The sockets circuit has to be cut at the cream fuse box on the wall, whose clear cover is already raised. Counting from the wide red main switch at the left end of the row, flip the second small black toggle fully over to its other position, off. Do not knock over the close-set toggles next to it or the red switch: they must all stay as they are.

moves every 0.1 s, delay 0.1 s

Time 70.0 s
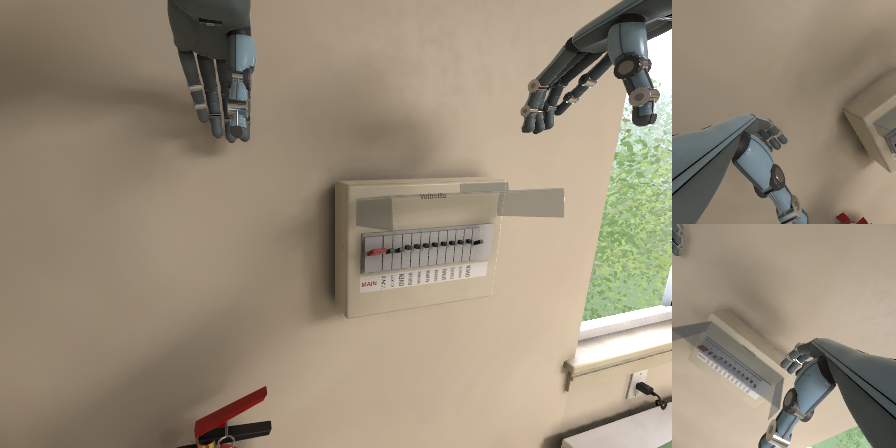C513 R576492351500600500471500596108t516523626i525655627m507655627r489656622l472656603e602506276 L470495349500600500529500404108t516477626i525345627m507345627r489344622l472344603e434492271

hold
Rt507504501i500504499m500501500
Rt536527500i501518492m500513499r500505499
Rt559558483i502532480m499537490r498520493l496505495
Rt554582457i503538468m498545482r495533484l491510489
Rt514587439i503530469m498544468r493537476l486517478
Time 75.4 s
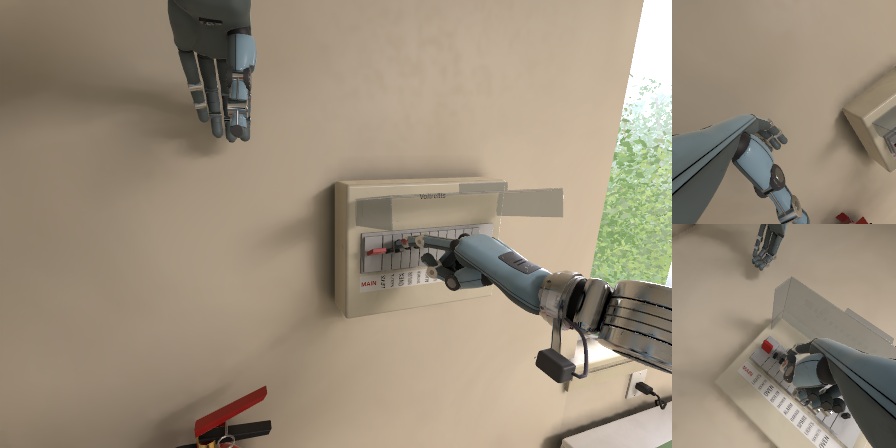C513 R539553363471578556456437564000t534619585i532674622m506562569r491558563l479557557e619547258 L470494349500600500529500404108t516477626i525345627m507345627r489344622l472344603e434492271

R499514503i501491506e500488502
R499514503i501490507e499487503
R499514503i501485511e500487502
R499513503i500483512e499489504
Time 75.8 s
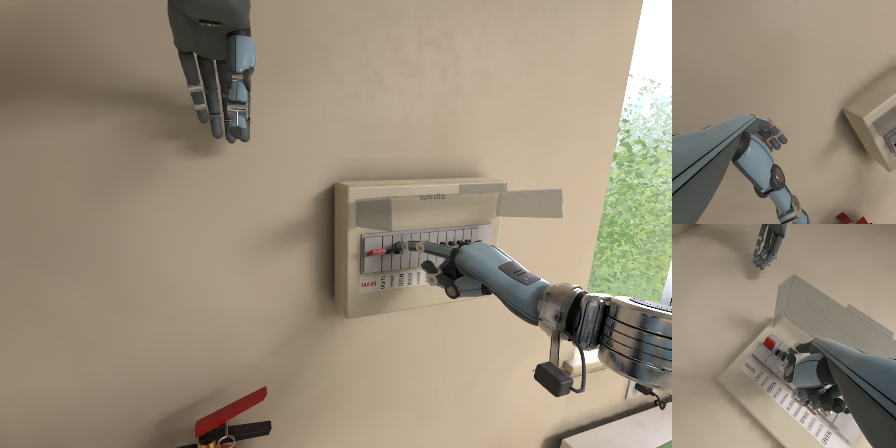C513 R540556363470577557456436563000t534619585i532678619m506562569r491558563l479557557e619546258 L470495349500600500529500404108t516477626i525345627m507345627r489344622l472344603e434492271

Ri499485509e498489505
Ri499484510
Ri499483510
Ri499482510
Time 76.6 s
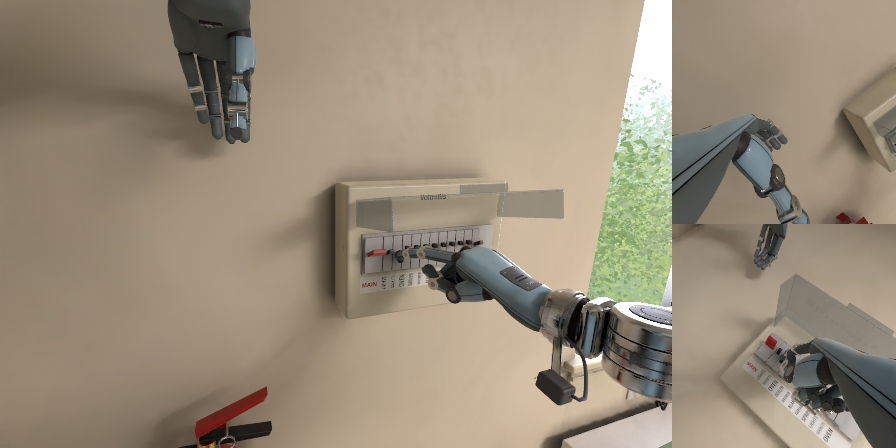C513 R540556362470577557456436563000t534619585i533668626m506562569r491558563l479557557e619544255 L470495349500600500529500404108t516477626i525345627m507345627r489344622l472344603e434492271

R525495474498496498500i500498501
R533496472499494499500i501512495
R535497473500493499500i501514493
R533498477500494499500i500510495
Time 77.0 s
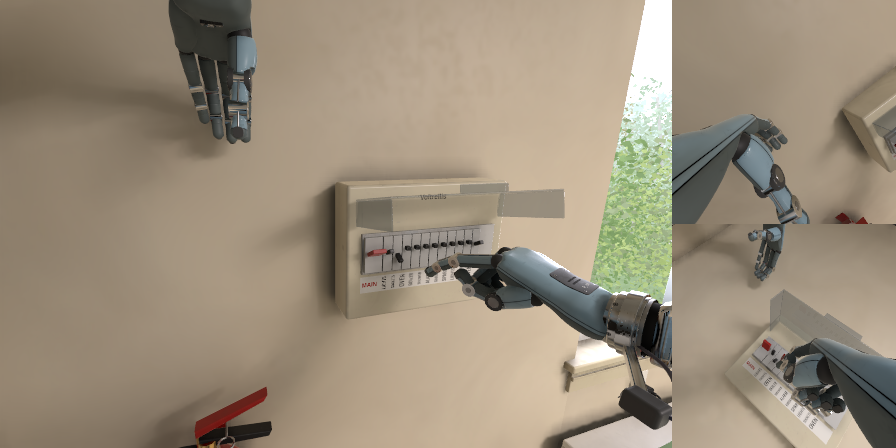C513 R550554351468578553452438562000t534619585i531656633m506562569r491558563l479557557e620538239 L470495349500600500529500404108t516477626i525345627m507345627r489344622l472344603e434492271

R528499482500495500500i500505497
R520500487500496500500
R513500492
R506499496499499500500
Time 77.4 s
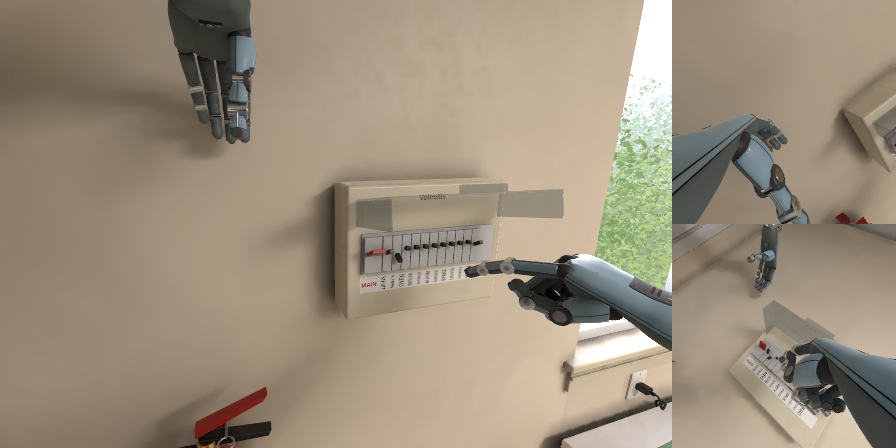C513 R562554342464578551447438558000t534619585i532666627m506562569r491558563l479557557e617535228 L470495349500600500529500404108t516477626i525345627m507345627r489344622l472344603e434492271

hold
hold
R500500500
hold
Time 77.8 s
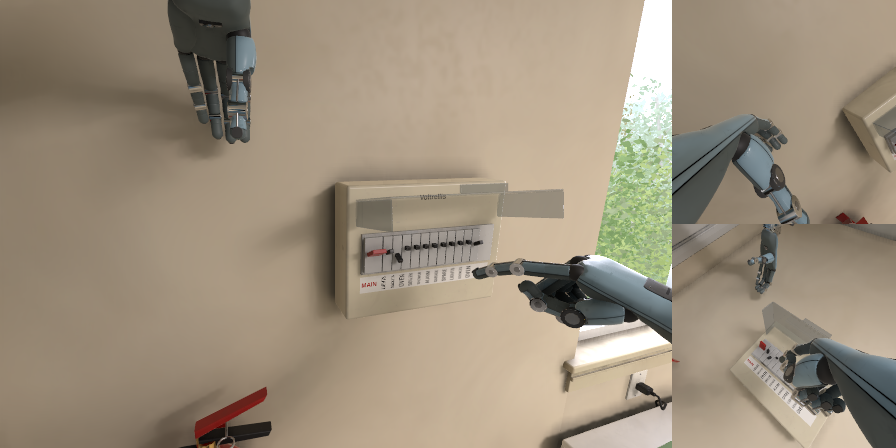C513 R564554341464579550447438558000t534619585i532667627m506562569r491558563l479557557e617534227 L470495349500600500529500404108t516477626i525345627m507345627r489344622l472344603e434492271

hold
hold
hold
hold
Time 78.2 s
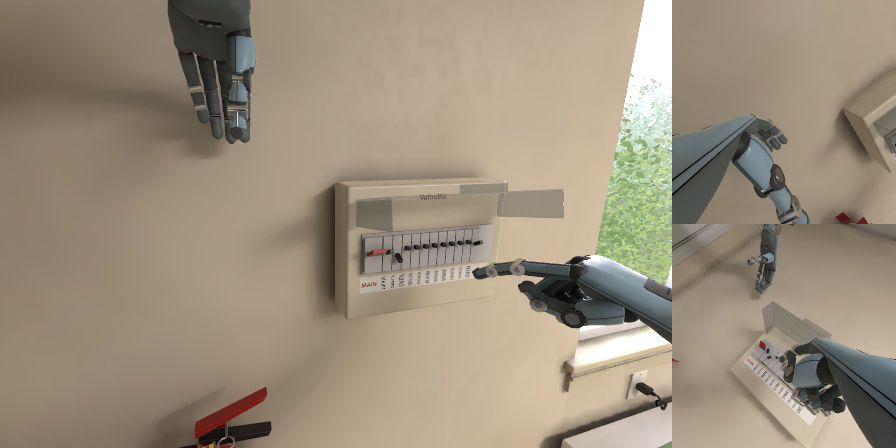C513 R564554341464579550447438558000t534619585i532667627m506562569r491558563l479557557e617534227 L470495349500600500529500404108t516477626i525345627m507345627r489344622l472344603e434492271

hold
hold
hold
hold
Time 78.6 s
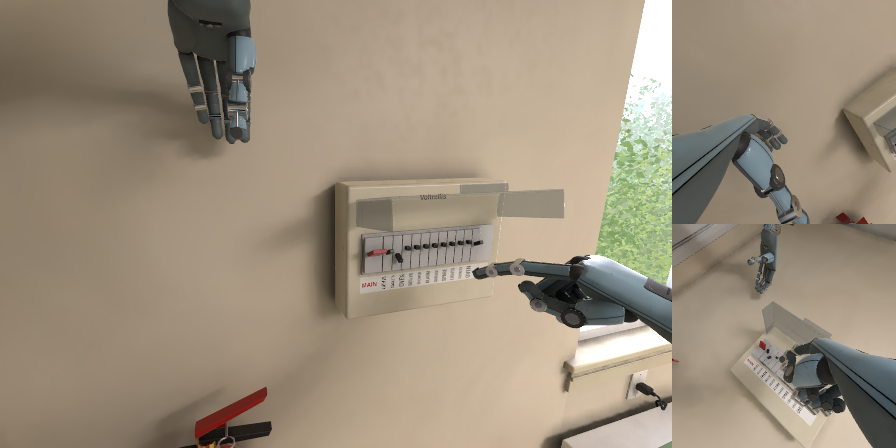C513 R564554341464579550447439558000t534619585i532667627m506562569r491558563l479557557e617534227 L470495349500600500529500404108t516477626i525345627m507345627r489344622l472344603e434492271

done
